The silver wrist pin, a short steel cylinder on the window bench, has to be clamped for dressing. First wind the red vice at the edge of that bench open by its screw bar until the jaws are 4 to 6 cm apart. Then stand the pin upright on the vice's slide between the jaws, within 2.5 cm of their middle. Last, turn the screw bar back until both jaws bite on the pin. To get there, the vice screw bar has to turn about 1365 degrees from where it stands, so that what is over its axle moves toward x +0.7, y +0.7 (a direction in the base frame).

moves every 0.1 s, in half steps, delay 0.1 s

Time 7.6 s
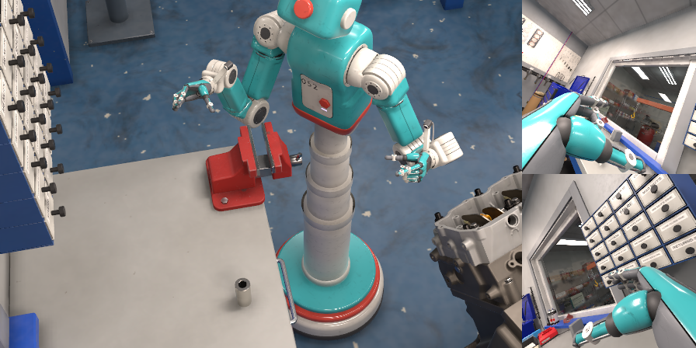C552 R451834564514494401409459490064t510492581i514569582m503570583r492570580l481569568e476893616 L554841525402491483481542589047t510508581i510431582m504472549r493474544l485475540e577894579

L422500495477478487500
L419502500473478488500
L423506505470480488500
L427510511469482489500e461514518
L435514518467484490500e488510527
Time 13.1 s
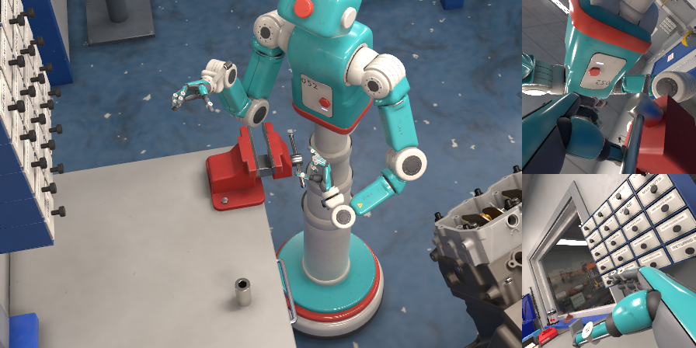C552 R451834564514494401409459490064t510492581i514569582m503570583r492570580l481569568e476893616 L511897572411474536455552427042t506502582i510431582m504472549r493474544l485475540e571892570

L488554556t508510497
L486536570t509507498
L488516578t510503499
L488494581t510500501
L490472574t509497502
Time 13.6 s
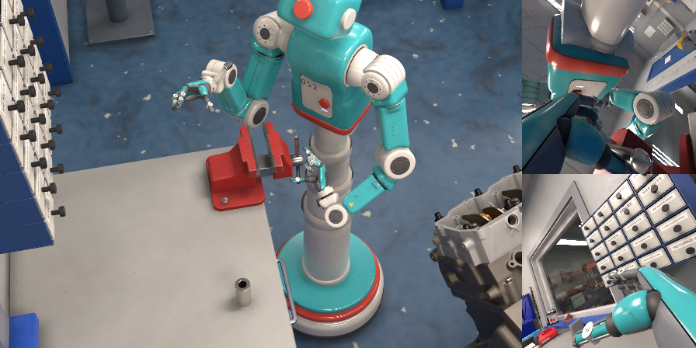C552 R451834564514494401409459490064t510492581i514569582m503570583r492570580l481569568e476893616 L508909587410474536455552427055t509516578i510431582m504472549r493474544l485475540e568897579

L492454565t507494503
L496438549t504492503
L501428530t502490504
L506424508t497488504
L510426484t494488505
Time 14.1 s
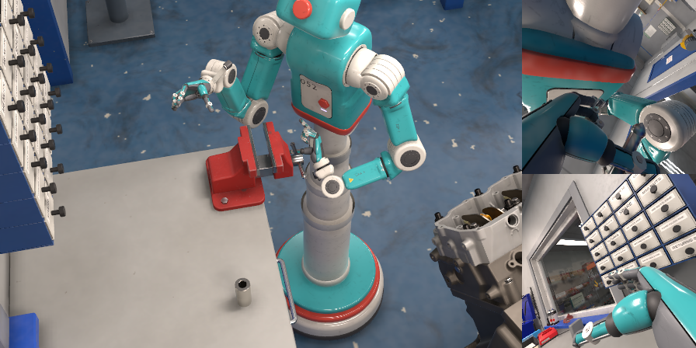C552 R451834564514494401409459490064t510492581i514569582m503570583r492570580l481569568e476893616 L506895599411474537455552427054t522514578i510431582m504472549r493474544l485475540e577895582

L514436463t491488504
L516448446t487491503
L516470434t486494502
L517490425t484499501
L516512426t485504499
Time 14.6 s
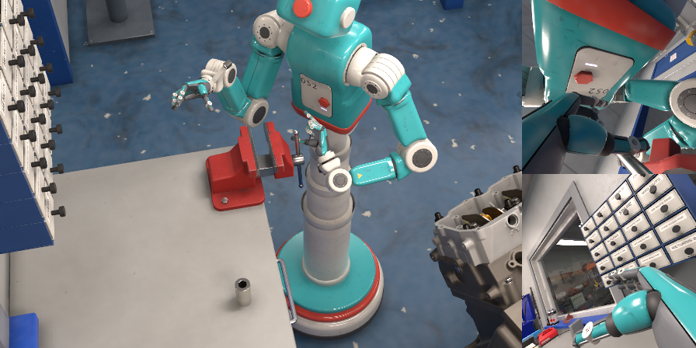C552 R451834565514494401409459490064t510492581i514569582m503570583r492570580l481569568e476893616 L510883587411474537455552428035t520496584i510431582m504472549r493474544l485475540e580891574

L513532433t485508498
L506552447t487513496
L501566463t490518495
L496574482t494523494
L490574503t498527494
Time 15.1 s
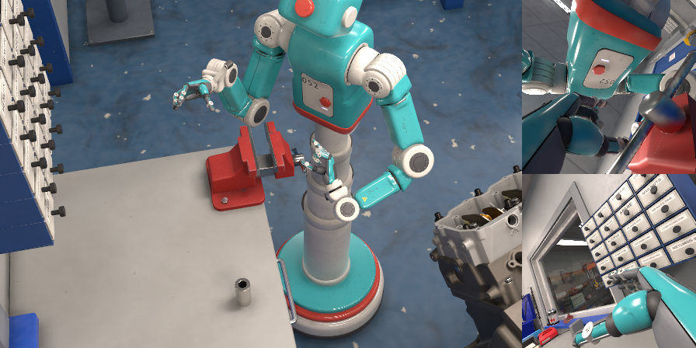C552 R451833564514494401409459490064t510492581i514569582m503570583r492570580l481569568e476893616 L513892574411474537455552427027t504487583i510431582m504472549r493474544l485475540e575891571

L483568526t502530494
L480560546t509529494
L478544563t515524494
L477526574t521518496
L484502579t521507499
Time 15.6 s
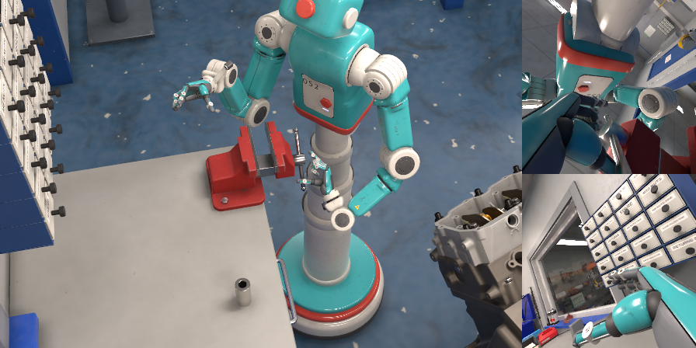C552 R451834564514494401409459490064t510492581i514569582m503570583r492570580l481569568e476893616 L511908581410474536456552427053t494514576i510431582m504472549r493474544l485475540e568896575

L490478581t517500502
L495458571t513496503
L496442557t508493504
L500432536t503491504
L504426515t498490505
